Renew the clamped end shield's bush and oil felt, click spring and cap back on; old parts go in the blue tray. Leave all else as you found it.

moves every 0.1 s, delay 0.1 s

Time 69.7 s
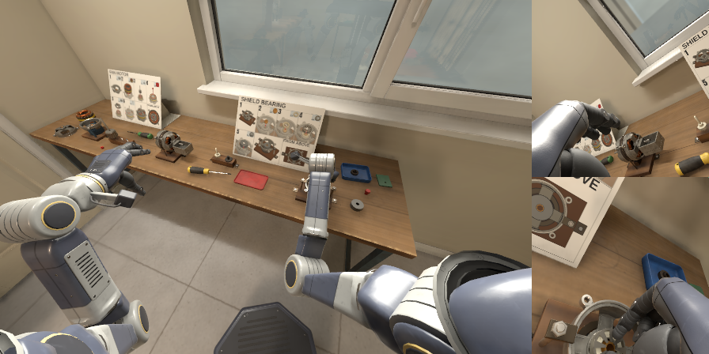C547 R554642370499600500560501580005t515531624i516560625m507544574r490540566l479539560e525625280 L414589338498584554503555416096t515512623i521394624m504394625r487393622l472396602e420629254

R505482497499502502500t501472499i499534499
R520473492502504504500t500483499i500524498
R534474485505506506500t499495500i500503500
R544485480505507505500t499503500i500493501
R548495480504507503500i500491501
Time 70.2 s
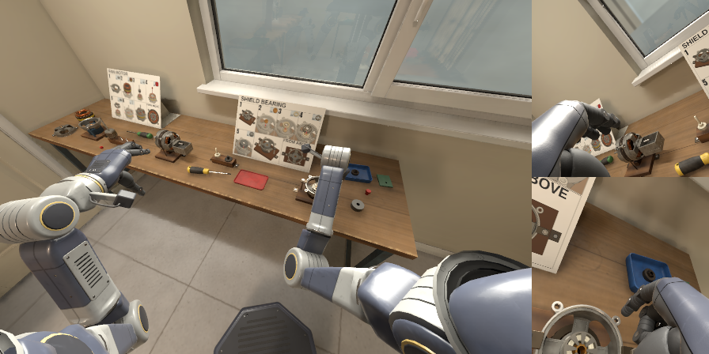C548 R561632366493600502565503576044t515508624i515591624m507544574r490540566l479539560e525623283 L414589337498584554503554416096t515512623i521394624m504394625r487393622l472396602e420629253

R549500481502507501500
R549502481499507498500
R546509482497508496500e509501503
R541516484496507495500
R527522489496506495500
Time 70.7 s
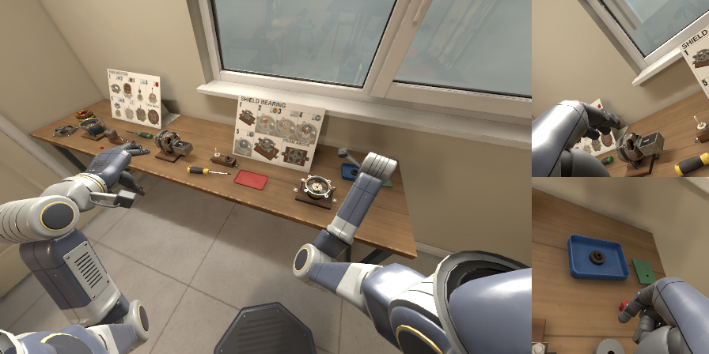C548 R588633356494600505575501566036t515512624i515582625m507544574r490540566l479539560e532625285 L414589337498584554503554416096t515512623i521394624m504394625r487393622l472396602e420629253

R513523495497505496500
R504514498498502498500
hold
hold
hold
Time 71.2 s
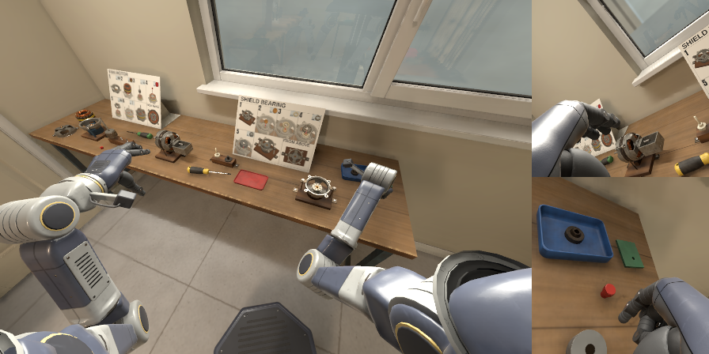C548 R596642353499600500579501561036t515512624i515582625m507544574r490540566l479539560e534627282 L414589337498584554503554416096t515512623i521394624m504394625r487393622l472396602e420629253

R498508501
R497516502
R498522502
R499524501
R499520500
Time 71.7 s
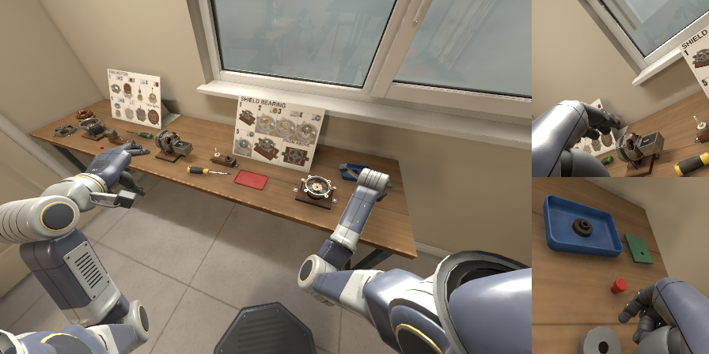C548 R595650354500600500579501561036t515512624i515582625m507544574r490540566l479539560e534628278 L414589337498584554503554416096t515512623i521394624m504394625r487393622l472396602e420629253

R499514499
R500507499
hold
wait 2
Rt500504500i500495500
hold
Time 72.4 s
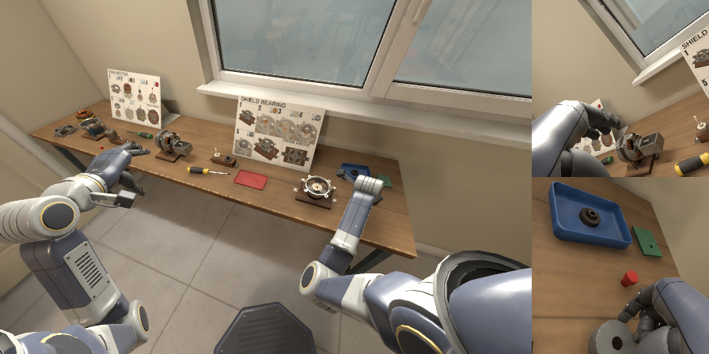C548 R594655354500600500579501561036t515512624i515582625m507544574r490540566l479539560e535630275 L414589337498584554503554416096t515512623i521394624m504394625r487393622l472396602e420629253

Rt500504500i500495500
Rt500504500i500494500
hold
Rt501503500i501495499
Rt502514498i502487497m500500498r500500498l500500498
Rt502524495i503478494m500500497r500500497l501500497
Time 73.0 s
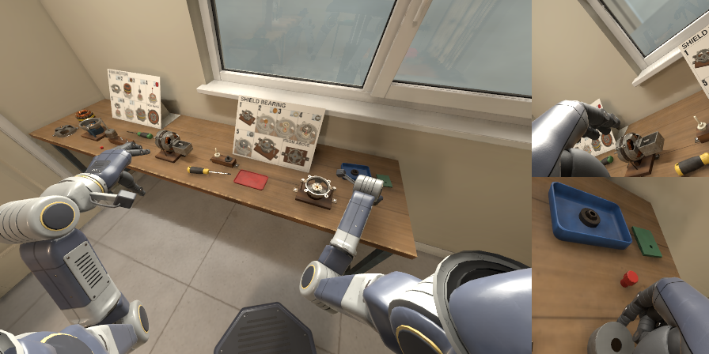C548 R594655354500600500579500561029t514515624i515575626m507544574r490540566l479539560e535630275 L414589337498584554503554416096t515512623i521394624m504394625r487393622l472396602e420629253

Rt502527494i503476494m500500497
Rt502527494i503475494m500500497r500500497l501501497
Rm500500497r500500497
Ri503475493m500500497l500500498
Rm500500497r500500497l500500498
R500495499
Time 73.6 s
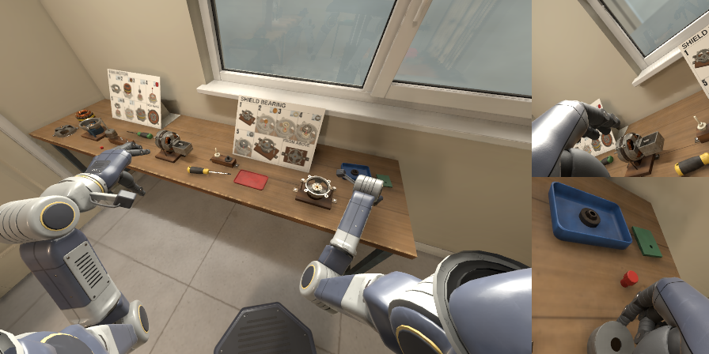C548 R594655354500600500579501561027t515517624i515574625m507544569r490540561l479540555e535630275 L414589337498584554503554416096t515512623i521394624m504394625r487393622l472396602e420629253

R500486500m500500497r500501497l500501498
R497474500502499501500
R494462501504496502500m500500497r500501498l500501498
R487458503504494503500
R479462506503494503500e490489518
